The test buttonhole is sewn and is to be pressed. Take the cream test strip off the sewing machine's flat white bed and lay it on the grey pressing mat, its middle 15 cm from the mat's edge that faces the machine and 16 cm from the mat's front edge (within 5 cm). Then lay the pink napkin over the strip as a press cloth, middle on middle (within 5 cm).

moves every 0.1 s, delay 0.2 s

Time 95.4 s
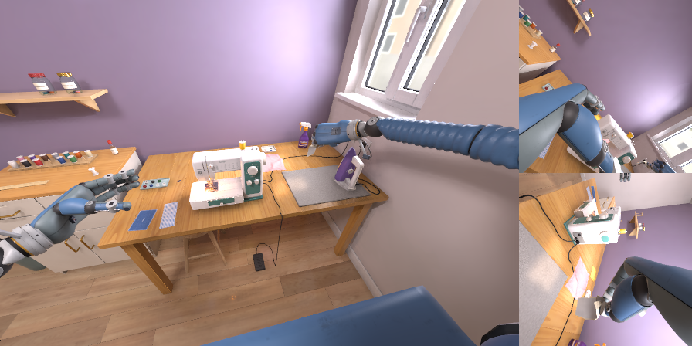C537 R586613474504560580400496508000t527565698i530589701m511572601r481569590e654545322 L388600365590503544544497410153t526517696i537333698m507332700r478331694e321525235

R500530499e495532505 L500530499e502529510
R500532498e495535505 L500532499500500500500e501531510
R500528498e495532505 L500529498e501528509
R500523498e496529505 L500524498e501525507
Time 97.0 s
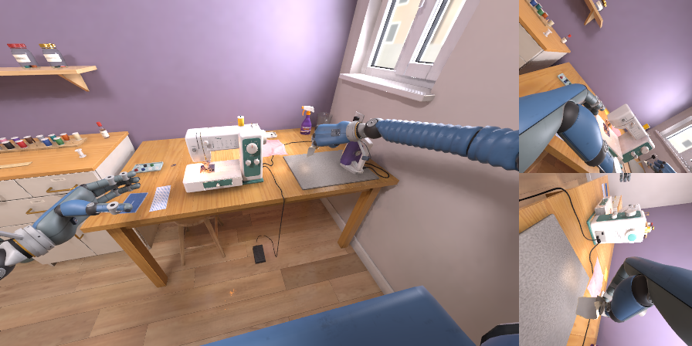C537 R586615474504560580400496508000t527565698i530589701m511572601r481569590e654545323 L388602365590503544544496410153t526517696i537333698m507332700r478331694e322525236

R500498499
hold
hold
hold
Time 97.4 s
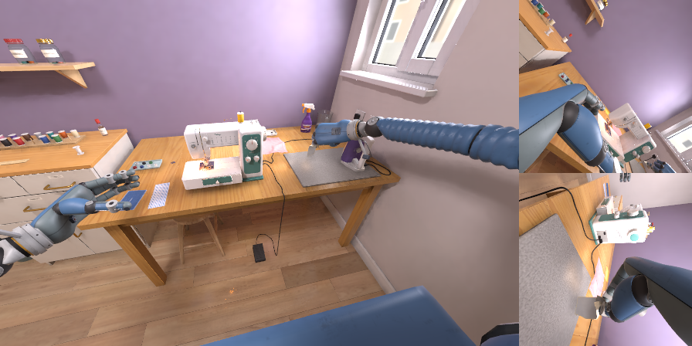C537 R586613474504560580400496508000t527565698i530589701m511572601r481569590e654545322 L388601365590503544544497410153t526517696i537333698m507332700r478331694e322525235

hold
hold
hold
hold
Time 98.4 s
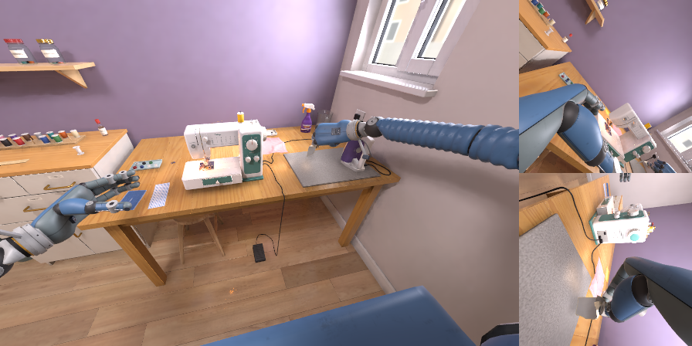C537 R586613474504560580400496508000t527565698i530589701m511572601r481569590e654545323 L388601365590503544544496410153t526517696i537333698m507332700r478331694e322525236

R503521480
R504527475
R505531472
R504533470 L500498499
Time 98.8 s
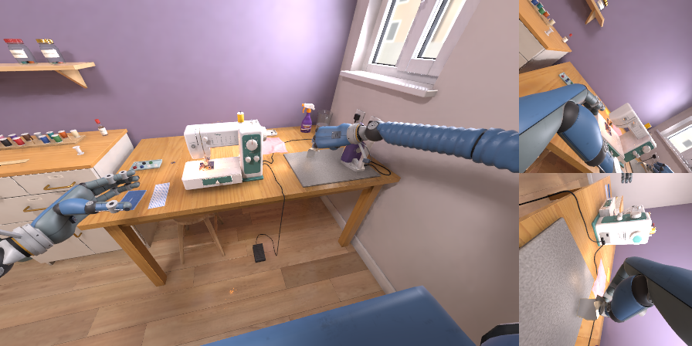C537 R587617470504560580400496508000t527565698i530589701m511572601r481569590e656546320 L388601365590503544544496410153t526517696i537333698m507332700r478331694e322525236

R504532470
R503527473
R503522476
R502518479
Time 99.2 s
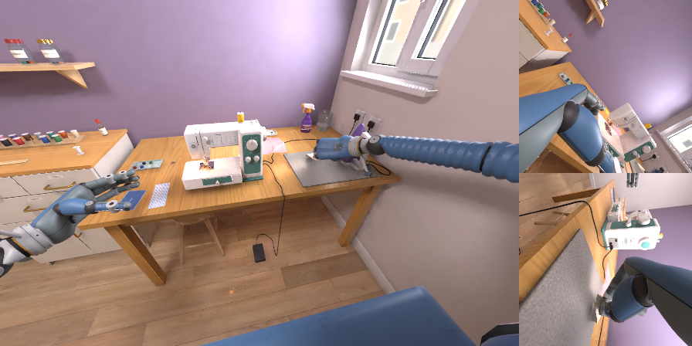C537 R588627462504560580400496508000t527565698i530589701m511572601r481569590e661550315 L388601365590503544544496410153t526517696i537333698m507332700r478331694e322525236

R502516480
R503514481
R502513483
R502512487
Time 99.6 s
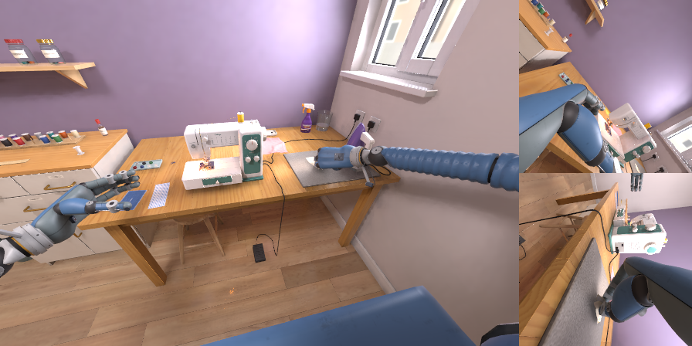C537 R589636454504560580400496508000t527565698i530589701m511572601r481569590e664553310 L388601365590503544544496410153t526517696i537333698m507332700r478331694e322525236

R501510492
hold
hold
R500503498
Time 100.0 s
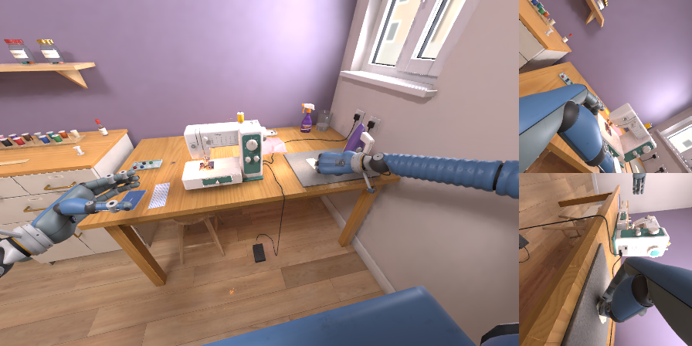C537 R589640450504560580400496508000t527565698i530589701m511572601r481569590e665555308 L388601365590503544544497410153t526517696i537333698m507332700r478331694e321525236

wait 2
Rt502521492i503478492m500500501r500499501
Rt501505496i501493496m500497505r500497507
Rt500486499i498513500m500500510r500500510
Rt500480500i498517500m500499510r500497513
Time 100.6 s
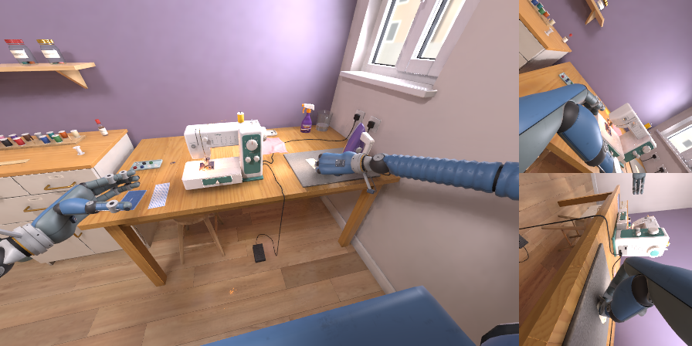C537 R590640450504560580400495508000t526565698i530589701m511572601r481569590e666556308 L388601365590503544544496410153t526517696i537333698m507332700r478331694e322525236

Rt500479501i498518500m500500507r500498510
Ri498515500m500500503
Rt502492500i499509499m500500504
Ri499505500
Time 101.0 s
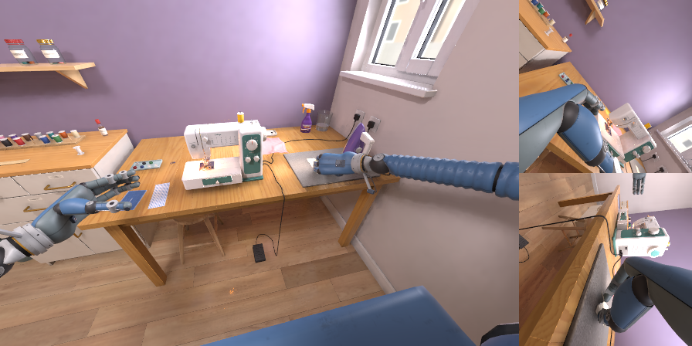C537 R590640450504560580400495508009t525550697i529600700m511570612r482566603e666556307 L388601365590503544544496410153t526517696i537333698m507332700r478331694e322525236

Rt504496501i500499500m499500504
Ri500495501m499500503
Rt505497501m500500503
Rt505498501i500496500
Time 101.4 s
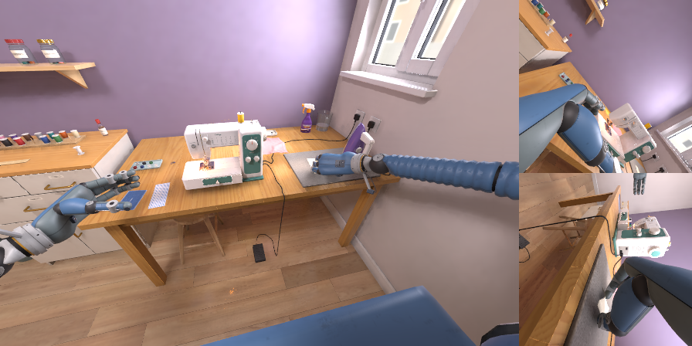C537 R589641450504560580400496508022t524542697i527612699m511570617r481565606e665556308 L388601365590503544544496410153t526517696i537333698m507332700r478331694e322525236

Rt505498501i500497499
Rt505498502
Rt506498502i500499500
Rt506498501
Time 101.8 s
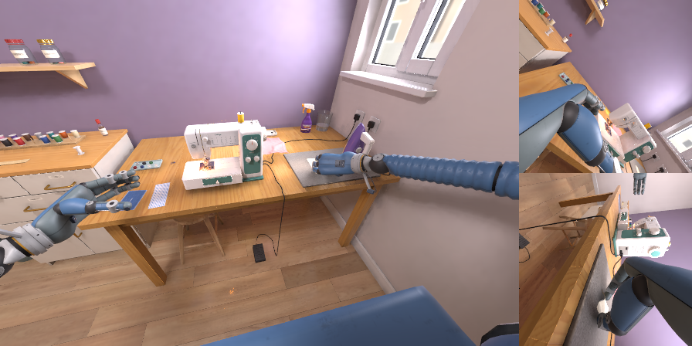C537 R589641450504560580400496508020t525542697i528607700m511570620r481565606e665556308 L388601365590503544544496410153t526517696i537333698m507332700r478331694e322525236

R501500499t506498501
R501496499
R500488499t506498501
R500477499
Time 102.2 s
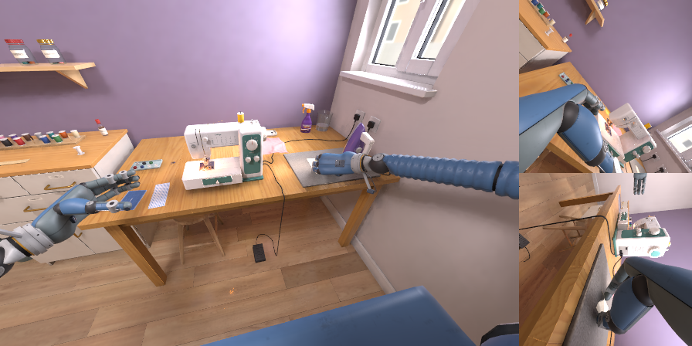C537 R589640450504560580400496508019t525543698i528606700m511570620r481565606e666555308 L388601365590503544544496410153t526517696i537333698m507332700r478331694e322525236

R499465500t503496500i499504500
R496458504500501500500t498498499
R491458509500503500500t496499499e491472513
R482469519500505500500t496501499i500501500e480466527
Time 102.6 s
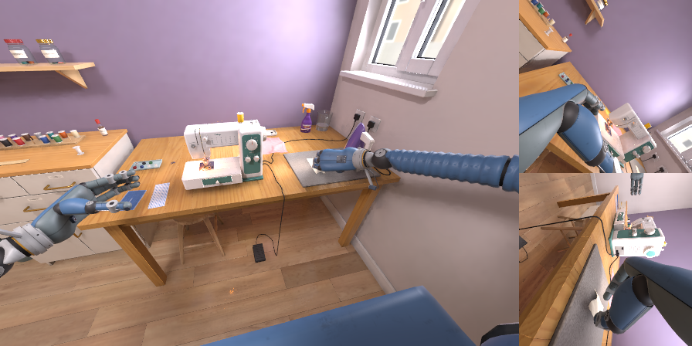C537 R589635449504560580400496508021t531541699i528607700m511570620r481565606e666552307 L388601365590503544544496410153t526517696i537333698m507332700r478331694e321525236

R473480529501507500500
R466489536501508499500
R464493540502509499500
R463495542502510499500e433454559 L500498498
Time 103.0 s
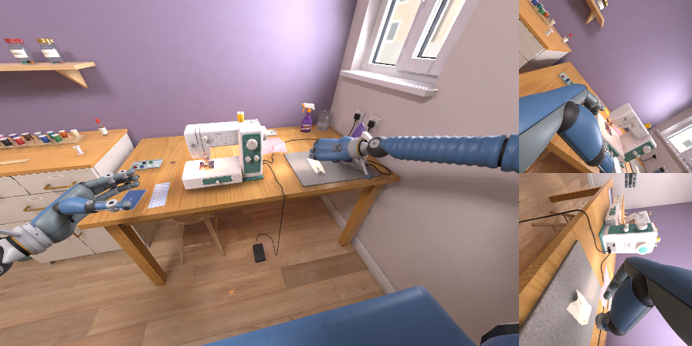C537 R583624456507560580401495513023t527540698i528609700m511570620r481565606e662541313 L388600365590503544544496410153t526517696i537333698m507332700r478331694e321525236

R462497545502511499500e426464558
R458499548502512498500e419475557
R454500551503512498500e410481555
R453502551503512498500 L500498499
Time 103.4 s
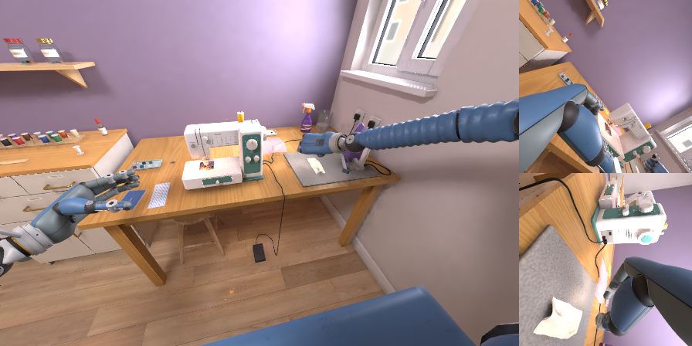C537 R573623469515559580403495522023t527541698i528609700m511570620r481565606e644526330 L388600365590503544544496410153t526517696i537333698m507332700r478331694e322525235

R452501551503512499500 L500498499
R452500550503512499500
R456499545503511499500
R461499539503509499500
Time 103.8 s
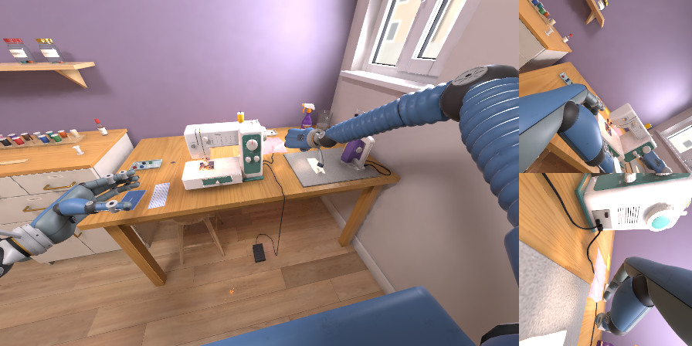C537 R558625488528557577407495537023t527541698i528609700m511570620r481565606e616520346 L388601365590503544544496410153t526517696i537333698m507332700r478331694e322525235

R469498530503507499500
R477499521503505499500
R486498512
R493498505502501500500
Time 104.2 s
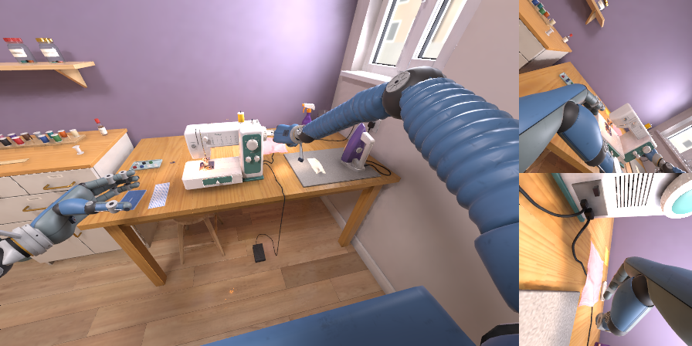C537 R547625501536556574412496546023t527541698i528609700m511570620r481565606e589522354 L388601364590503544544496410153t526517696i537333698m507332700r478331694e322525235

hold
hold
hold
hold
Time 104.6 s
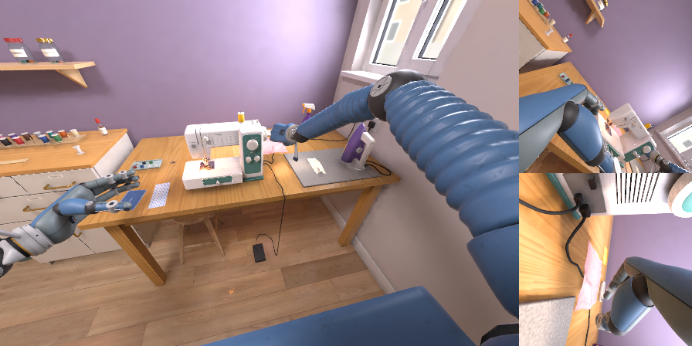C537 R544625504538555575412495548023t527541698i528609700m511570620r481565606e581523356 L388601364590503544544496410153t526517696i537333698m507332700r478331694e322525235

R501499498
R500500499
R499504501
R498509505
R496518510499500501500
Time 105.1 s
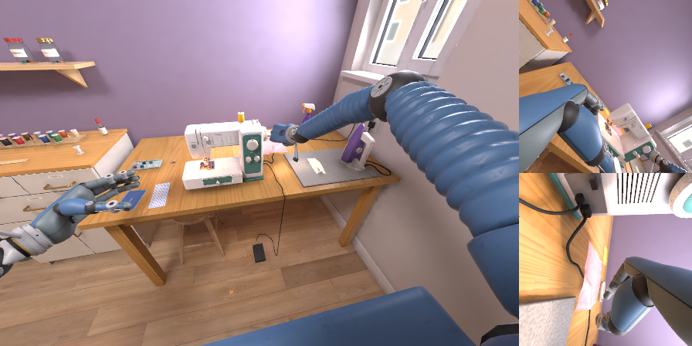C537 R544625504538554575412495548023t527541698i528609700m511570620r481565606e582524356 L388601364590503544544496410153t526517696i537333698m507332700r478331694e322525235

R494524513498500501500
R493529515498500501500
R493529513499500501500
R495527509
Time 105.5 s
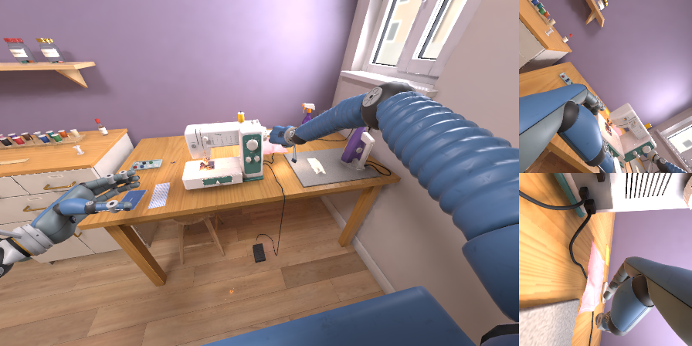C537 R543631507538556574412495548023t527541698i528609700m511570620r481565606e579531357 L388601365590503544544496410153t526517696i537333698m507332700r478331694e322525235

R498522504
R499517500
R501512498
R500508498
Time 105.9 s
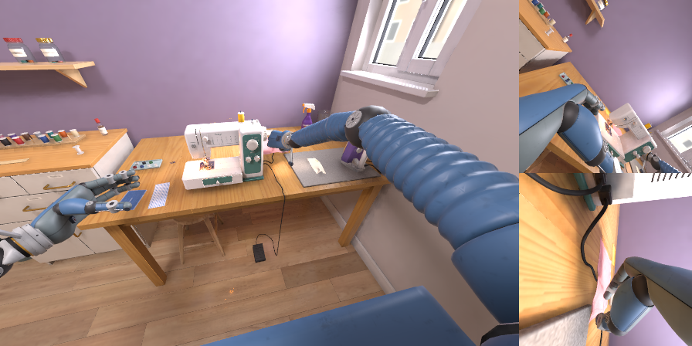C537 R541640511538558572413496549023t527541698i528609700m511570620r481565606e574544358 L388601364590503544544496410153t526517696i537333698m507332700r478331694e322525234

R500507497
hold
hold
Rt504499501
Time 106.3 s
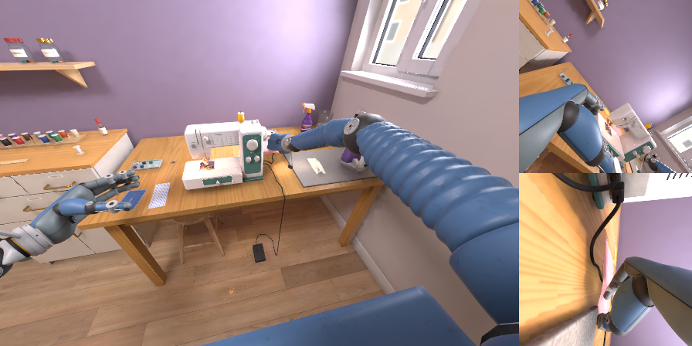C537 R541644511538557573413495548023t524541698i528609700m511570620r481565606e574548358 L388601364590503544544497410153t526517696i537333698m507332700r478331694e322525235

Rt505499501
Rt506499501
Rt506501501i500498500
Rt504505500i501495500
Rt503506500
Rt503506500i500494500
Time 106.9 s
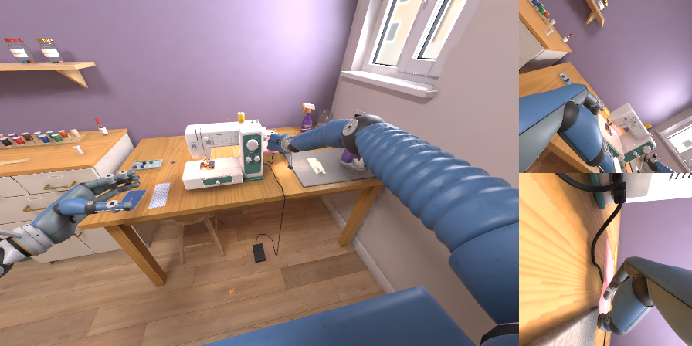C537 R541644512538556573413496549023t523541698i528609700m511570620r481565606e573548358 L388601365590503544544496410153t526517696i537333698m507332700r478331694e322525235

Rt503506500i501494500
Rt503505500i501493500
Rt503506500i501493500
Rt503505500i501492499
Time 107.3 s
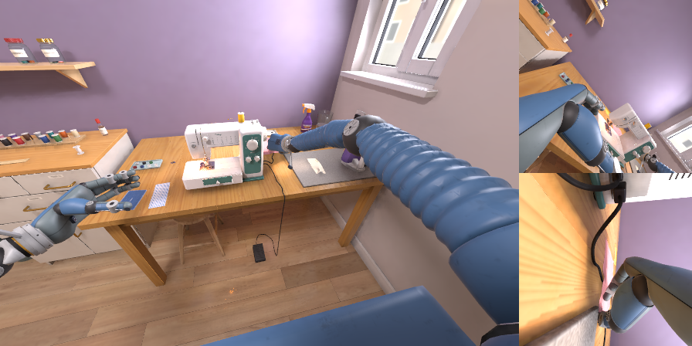C537 R541644512538556574413495548016t523546698i528605701m511570620r481565606e574549358 L388601365590503544544496410153t526517696i537333698m507332700r478331694e322525235

Rt502505500i501491499
Rt502505500i501491499
Rt502505500
Rt502505500i501492499
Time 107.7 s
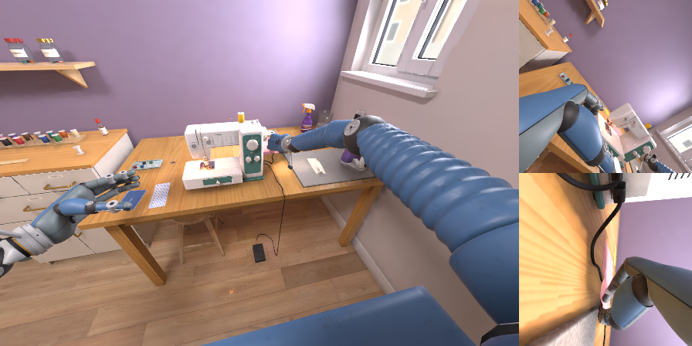C537 R541644512537556574413495548007t524551698i529599701m511570620r481565606e574549358 L388601365590503544544496410153t526517696i537333698m507332700r478331694e322525235

Rt501505500i501492499
Rt501505500i501492499
Rt501505500i501492499
Rt501505500i501492499
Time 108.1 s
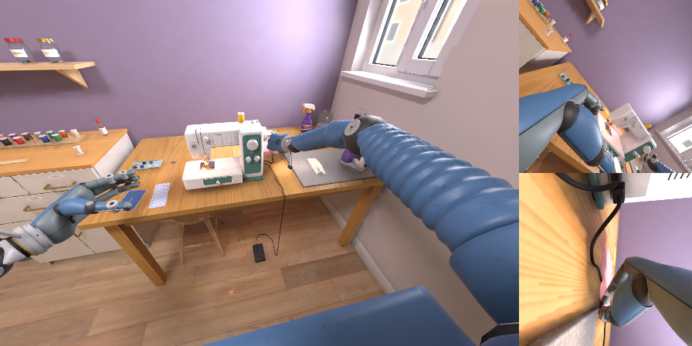C537 R540643512537556574413494548000t526558698i529594701m511570620r481565606e575549358 L388601365590503544544496410153t526517696i537333698m507332700r478331694e322525235

Rt500505500
Rt500505500i500497499
Rt500505500
Rt500505500
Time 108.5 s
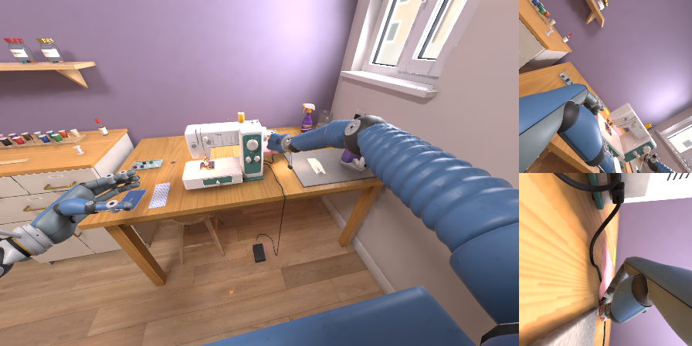C537 R540643512537556574413494548000t526564698i530590701m511570620r481565606e575549358 L388601365590503544544496410153t526517696i537333698m507332700r478331694e322525235

Rt501506497i502488497m500500498r500500499
Rt502515494i504479494m500500495r500500495
Rt503522491i505471490m500499495
Rt503523491m500499495r500500495
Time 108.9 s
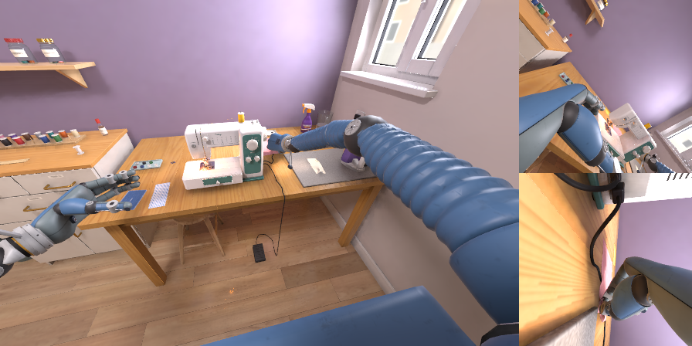C537 R540643512537556574413494548000t526567698i530590701m511570619r481565606e575549358 L388601365590503544544496410153t526517696i537333698m507332700r478331694e322525235

Rm500500495r500500495
R502502496m500500495
R502497496i505475490m500500495r500501496
R502490497m500500495r500501496
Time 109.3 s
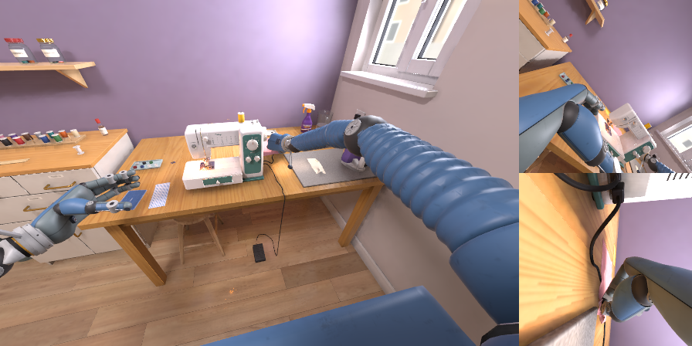C537 R540643512537556574413494548000t524569697i530586701m511569612r481565599e575549358 L388601365590503544544496410153t526517696i537333698m507332700r478331694e322525235

R502484497m500500495r500501496
R502477496i502475490m500500495r500501496
R503470496m500501496r500501497
R504466495499500500500m500502498r500502497
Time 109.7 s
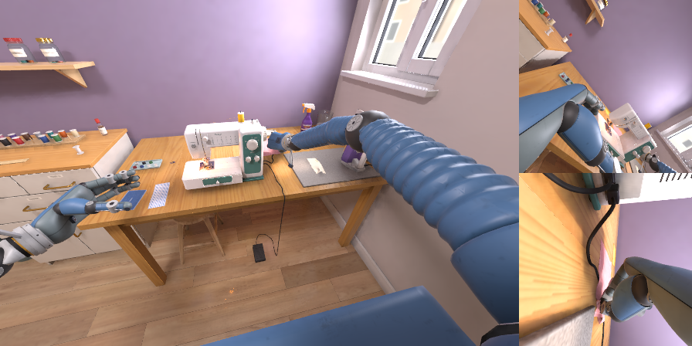C537 R541642511537557574412495548000t526569697i534586701m511569606r481566594e575546358 L388601364590503544544496410153t526517696i537333698m507332700r478331694e322525235

R506464495m500502498r500502498
R506467495e501481498
R506473496t504519493i502478491m500501500
R505483497r500500501
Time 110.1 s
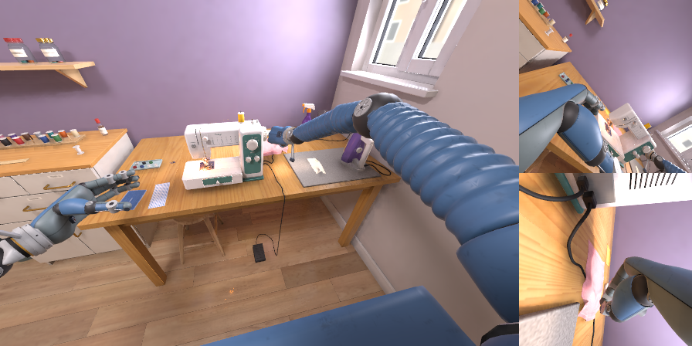C537 R541630510537557574412495548000t525568697i532586701m511572601r481569590e576535357 L388601364590503544544496410153t526517696i537333698m507332700r478331694e322525235

R503491498t503519493i502477491m500500501
Rt503516494i502480492m500501498r500501498
Rt503509496i502487495m500501496r500501496
Rt502503498i501494498m500501496r500501496
